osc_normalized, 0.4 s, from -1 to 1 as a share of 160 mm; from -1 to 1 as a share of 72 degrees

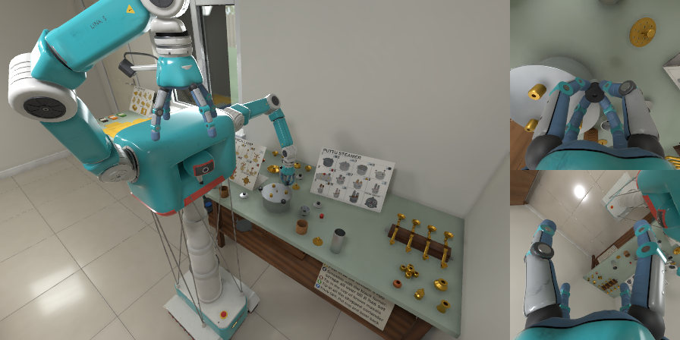R 364 -209 787, 0 0 -100, 0 100 0, 126, tips 0 -73 123, 72 0 123, 0 72 123, -72 0 123. L 193 555 112, 1 0 -100, -11 99 0, 20, tips 0 17 123, 18 0 124, 0 -16 124, -16 0 123. Base. Camera 753 -483 970, -51 66 -55, 79 61 0

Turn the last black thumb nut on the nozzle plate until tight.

[0.000, 0.000, 0.000, 0.000, 0.000, 0.000, -1.00, 0.000, 0.000, 0.000, 0.000, 0.000, 0.000, 0.000, 0.000, 0.000, 0.000, 0.000, 0.000, 0.004, -0.001, 0.000, 0.005, 0.003, -0.687, 0.92, 0.000, -0.013, -0.004, -0.013, 0.000, -0.008, 0.000, 0.019, -0.006, 0.008, 0.000, -0.002, 0.000, 0.000, 0.000]
